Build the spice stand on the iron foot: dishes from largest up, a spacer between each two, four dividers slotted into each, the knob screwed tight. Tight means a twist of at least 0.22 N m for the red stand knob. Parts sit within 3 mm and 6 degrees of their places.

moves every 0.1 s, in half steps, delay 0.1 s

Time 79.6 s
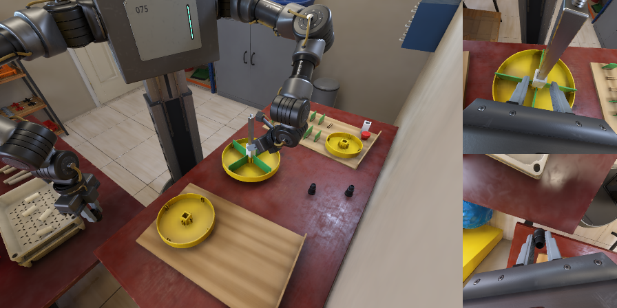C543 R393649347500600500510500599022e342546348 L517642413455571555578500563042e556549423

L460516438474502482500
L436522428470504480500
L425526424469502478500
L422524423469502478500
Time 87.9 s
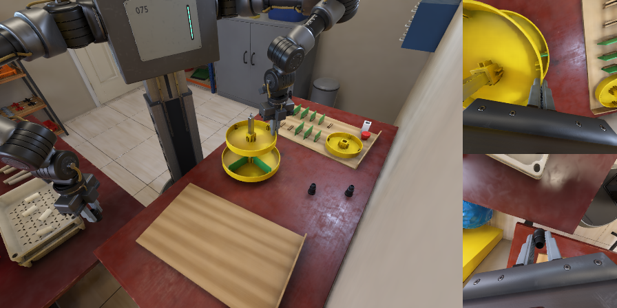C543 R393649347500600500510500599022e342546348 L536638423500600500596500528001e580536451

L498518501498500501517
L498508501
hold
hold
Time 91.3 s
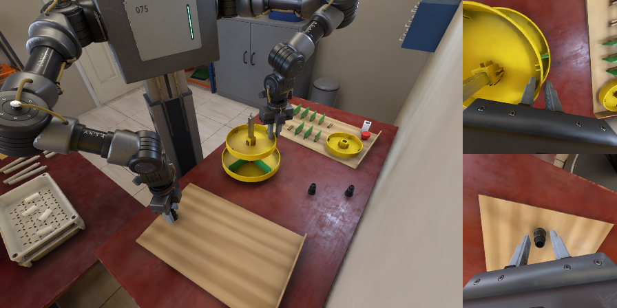C543 R446664356500600500510500599040e398561341 L536641423499600499596501528018e580539451

R496440501 L506452508500504500504
R478446496e473458490 L519466523502516499500
R456460495e456460490 L534486540502528499500
R436468490e433468492 L547506555500540500500
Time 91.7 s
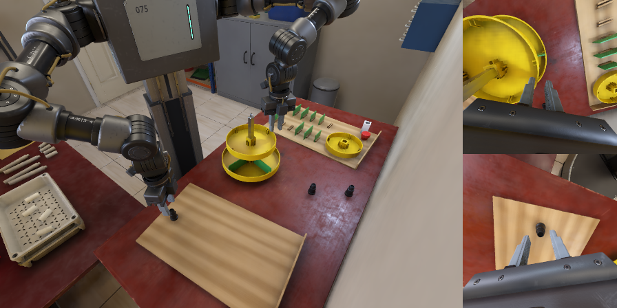C543 R444653356500600500510500599040e394553339 L538633426500600499598500522022e582533455

R422470488 L558518567500548500500
R413472486 L563528573500550500500
R413474486 L560534573500552500500e530536606
R411478486 L561538574502552499500e523538610
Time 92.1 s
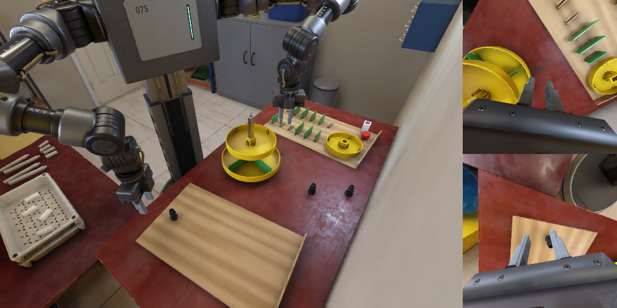C543 R428646353500600500510500599040e377547339 L549636439499600499599501489022e589535474

R411478486 L562540571500552497500
R411482486 L558542567499550498500e505538605
R413484486 L555542562500546500500
R419486487 L546540553500540500500
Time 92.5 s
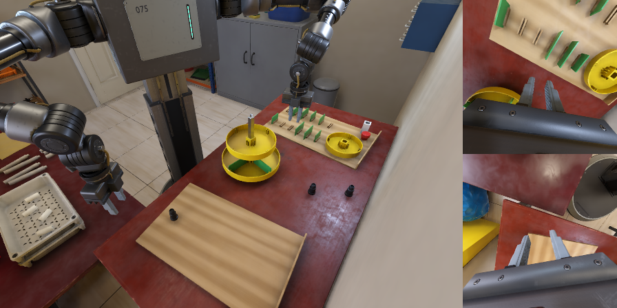C543 R409642350501600500510500599040e356543342 L562645455500600500588500453022e592543497

R430488489 L535536541499530498500
R450494492e455490523 L520530525502518499500
R471498494 L510522510500508500500
R489500495 L504510502500504500500
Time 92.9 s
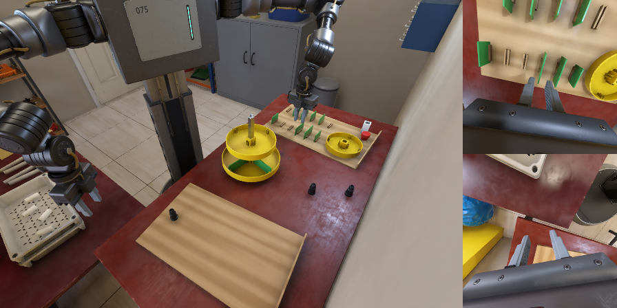C543 R394639348500600500510500599040e341541349 L570652464500600500575500434022e592547508

L501504502
hold
hold
hold
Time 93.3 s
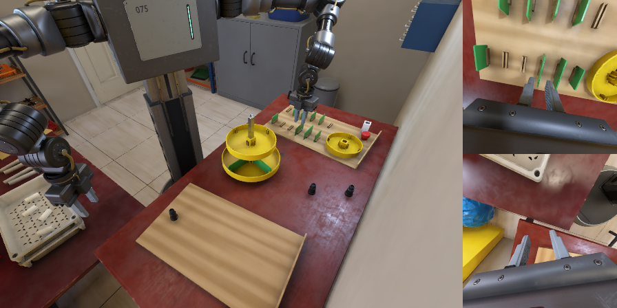C543 R393639347500600500510500599040e340541349 L570654464500600500574500433022e592547508

hold
L500510500
L501522502497498500500
L500534500
L500540503
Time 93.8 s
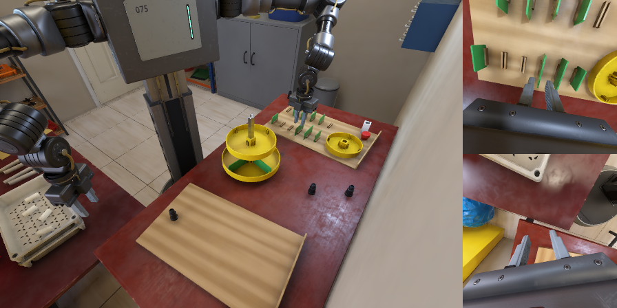C543 R393639347500600500510500599040e340541349 L570656464500600500574500433022e591548508

L500534500
L500522500
L500510500500500500500
L500502500
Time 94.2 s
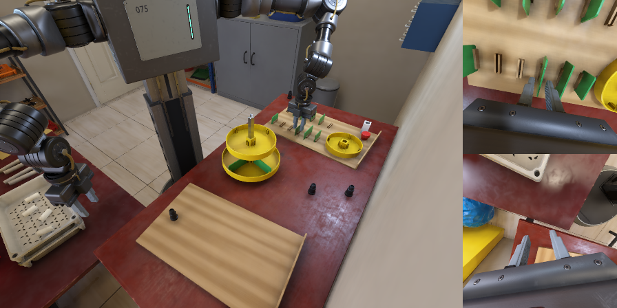C543 R393639347500600500510500599040e340541349 L570663464500600499574500433022e591552506

hold
L498500501500500500478
hold
hold
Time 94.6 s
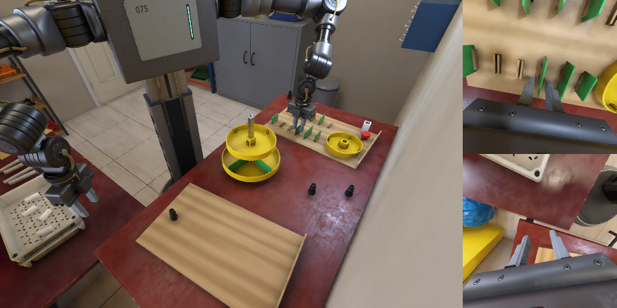C543 R393639347500600500510500599040e340541349 L570664465500600500574500433016e591552505

hold
hold
hold
L500486500
L499468498
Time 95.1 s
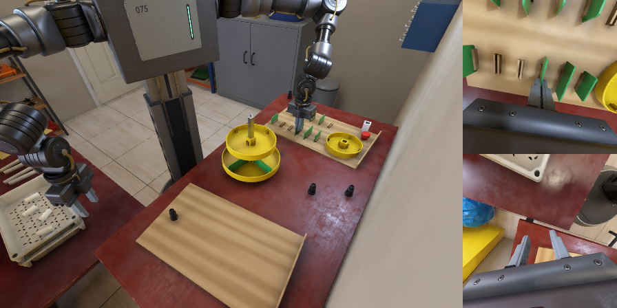C543 R393639347500600500510500599040e340541349 L570664465500600499574500433002e591552506

L491448494500508500500
L477436489500518500500
L456430477502534499500
L437430464502548499500e507470441
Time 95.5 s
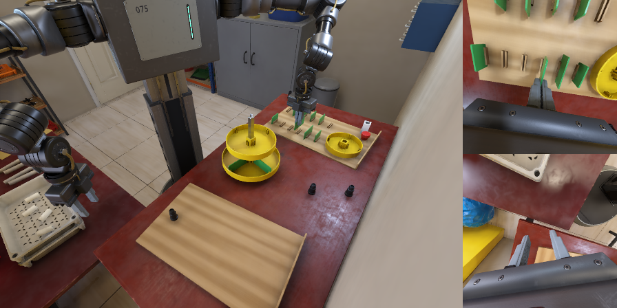C543 R393639347500600500510500599040e340541349 L568654463500600499570499428002e592548508

R499500498 L425432458502558499500e506468416
L421436456503562500500e499468400
L420440452503564500500
L418440448500566500500
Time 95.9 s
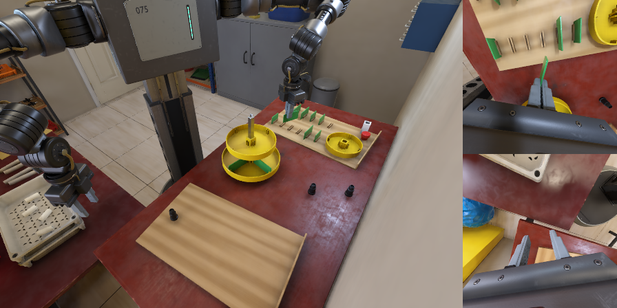C543 R393639347500600500510500599040e340541349 L553639455500600500536499407002e592542492

L420450444500564500500e470462374
R500500500 L418458441501566502500e458460370
L411472446501570502500e443460366
L408488455500570500500e428468367
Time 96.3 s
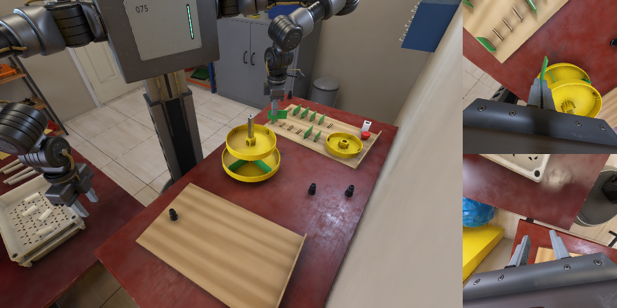C543 R393639347500600500510500599040e340541349 L535627443500600500486500401002e586533464

L402500467500568500500
L401508476500566500500
L413508479500554500500
L430502479500542500500
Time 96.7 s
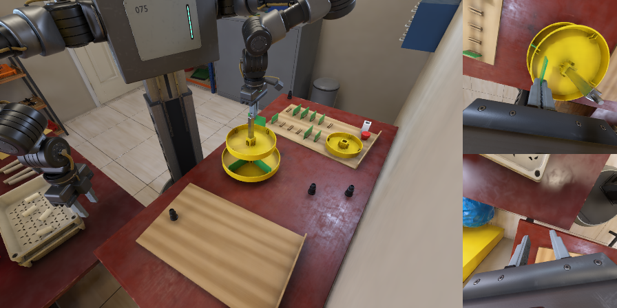C543 R393639347500600500510500599040e340541349 L515627434500600500439500421002e569531436

L454504484501528502500
L476510490501516502500
L492508496498506501500
hold
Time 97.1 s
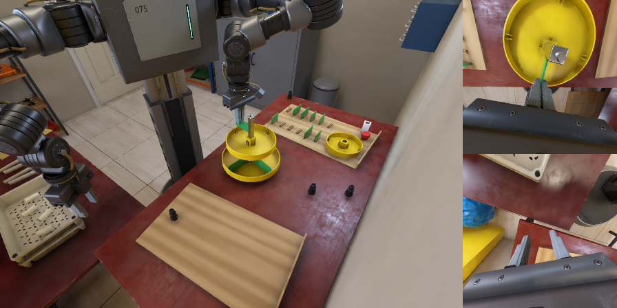C543 R393639347500600500510500599040e340541349 L504628431500600501422500437002e558533425

L500500500
R498500501
hold
hold
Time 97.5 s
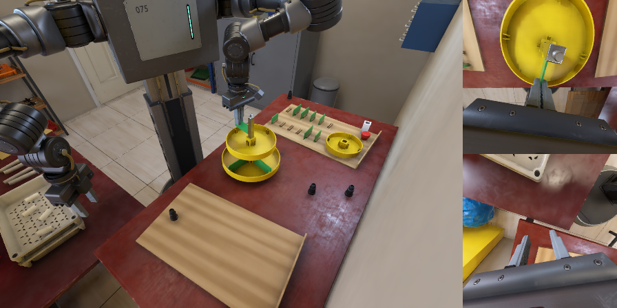C543 R393639347500600500510500599040e340541349 L503628430500600500422500437002e558534425

hold
L501500502
L501504502500502500500
L500508500502502499500
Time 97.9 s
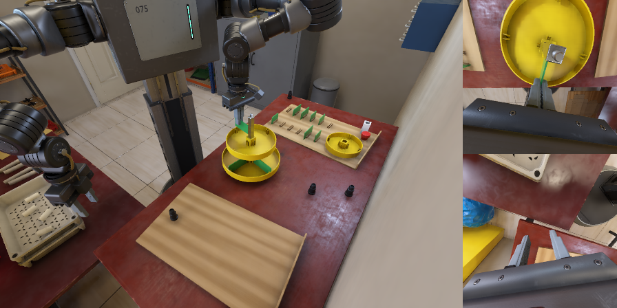C543 R393639347500600500510500599040e339541350 L503629431500600500422500437002e558534425

L500510500
L500510500
L500510500
L500510500e499504498
